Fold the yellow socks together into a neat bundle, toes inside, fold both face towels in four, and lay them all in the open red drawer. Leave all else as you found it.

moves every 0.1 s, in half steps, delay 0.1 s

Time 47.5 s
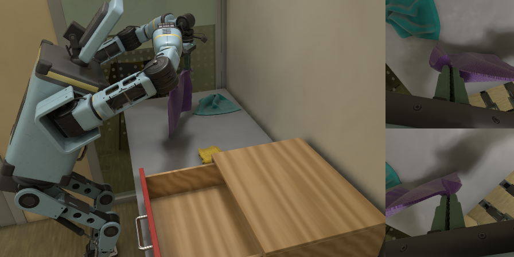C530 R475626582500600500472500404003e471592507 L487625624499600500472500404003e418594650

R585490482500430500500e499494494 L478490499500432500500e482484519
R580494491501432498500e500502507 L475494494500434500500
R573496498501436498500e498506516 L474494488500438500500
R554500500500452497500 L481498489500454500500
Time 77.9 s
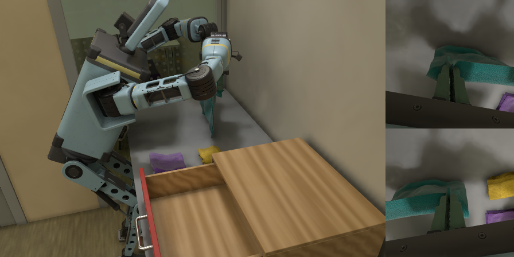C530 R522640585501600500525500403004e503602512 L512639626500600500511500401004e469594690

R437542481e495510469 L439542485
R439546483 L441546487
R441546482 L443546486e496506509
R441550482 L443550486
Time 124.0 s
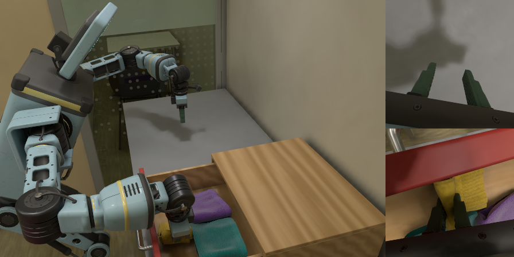C530 R480683418490597524476475594014e412624383 L480671579500600500510500401046e421612629

R502498501
hold
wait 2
R500500500502500501540
R500500500502500501540
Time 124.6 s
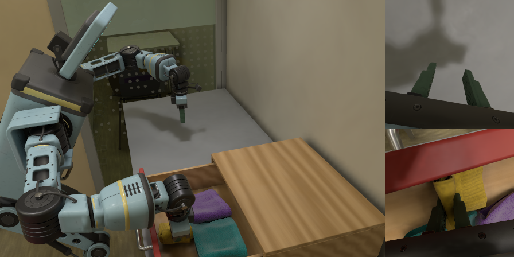C530 R480683418490596524476474594021e412624383 L480671579500600500510500401046e421612629

R500500500500500500540
R500500500500500500531
hold
hold
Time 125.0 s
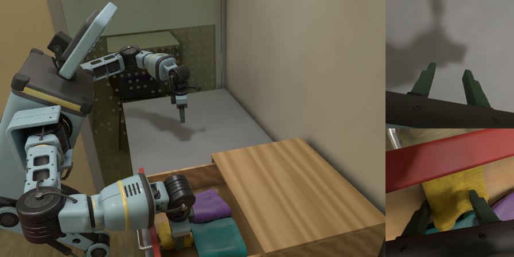C530 R480683418489596524476474593066e412624383 L480671579500600500510500401046e421612629

R500498500
hold
R500498497
R500496497
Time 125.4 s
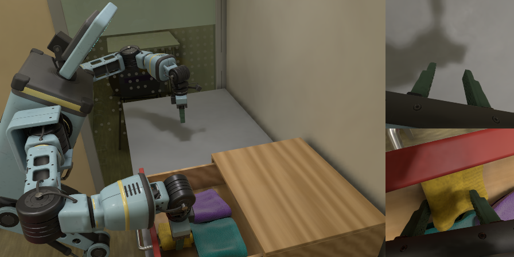C530 R480683418489596524476474593066e412624383 L480671579500600500510500401046e421612629

R501494498
R501494498498500499500
R502486497497500498500
R502470494492500497500
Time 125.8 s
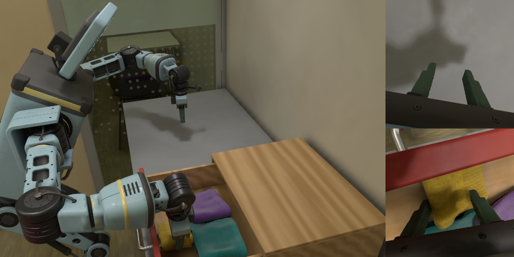C530 R481681417490597523476475594066e412623383 L480671579500600500510500401046e421612629

R500448497489500495500
R500428503489500495500
R499412509491500496500
R497404518494500498500
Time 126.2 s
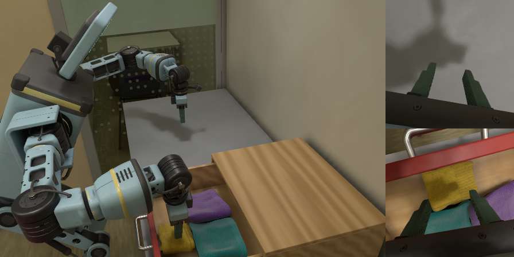C530 R481666418494599516475483595066e412622383 L480671579500600500510500401046e421612629

R493406534496500499500
R488420551496500499500
R483442567496500499500
R479466586494500498500
